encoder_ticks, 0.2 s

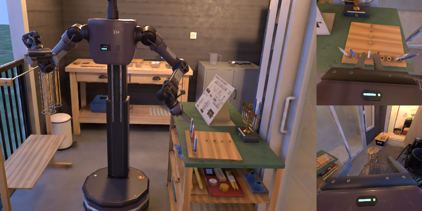R joints -8 44 36 130 -66 -3 -113, 493 -267 455, 77 54 -34, 58 -81 3, 110. L joints -17 46 -6 107 -19 -95 -53, 363 481 136, 1 71 -70, 100 -2 0, 24. Torso joints 893. Base. Camera 1841 309 725, -95 0 -33, -2 100 4
1956,2547,2453,3526,1293,2009,759,110,1855,2576,1975,3271,1832,964,1441,24,893,0,0,2048

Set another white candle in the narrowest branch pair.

1955,2546,2455,3527,1292,2010,759,110,1885,2584,1919,3227,1840,991,1470,24,893,0,0,2048
